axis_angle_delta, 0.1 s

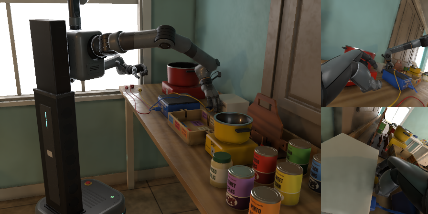R 443 -629 42, 12 -13 -98, -68 -73 1, 18, tips 11 31 122, 25 65 124, 6 67 124, -14 43 56. L 466 -77 141, -45 -81 -37, -65 58 -49, 24, tips 17 -19 123, 26 -74 125, 6 -44 75, -13 -40 66. Base. Camera -988 -1452 574, 73 61 -31, 65 -76 1

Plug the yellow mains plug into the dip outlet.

right position: 0.4 -0.2 -0.1; rotation: -0.09 -0.17 0.98 3.6; gripper: 0.3; thumb: 1.2 4.5 -2.6; index: -0.2 -2.6 -1.1; middle: 0.0 -2.4 -1.2; ring: 0.0 0.0 0.0
left position: 0.2 -0.1 -0.1; rotation: 0.55 0.83 -0.06 0.2; gripper: 2.4; thumb: 0.0 0.1 0.0; index: 0.0 0.1 0.0; middle: 0.0 0.0 0.0; ring: 0.0 0.0 0.0
base: 0.0 0.0 0.0
